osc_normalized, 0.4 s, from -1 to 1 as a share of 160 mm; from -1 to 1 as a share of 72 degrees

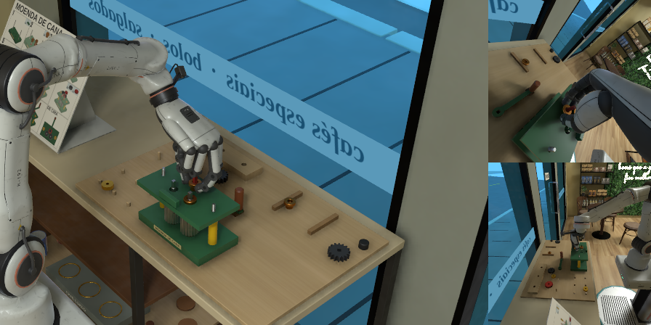R 531 6 154, -10 -6 -99, 27 -96 3, 20, tips 21 43 177, 34 84 178, 9 85 179, -15 60 79, -31 60 72. Base. Camera -379 -1063 1176, 58 58 -57, 73 -68 5

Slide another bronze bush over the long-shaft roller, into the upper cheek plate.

[-0.019, -0.008, -0.017, 0.022, -0.079, 0.000, 0.93, 0.000, 0.000, 0.000, 0.000, 0.000, 0.000, 0.000, 0.000, 0.000, 0.000, 0.000, 0.000, 0.000, 0.000, 0.000, 0.000, 0.000, 0.000]
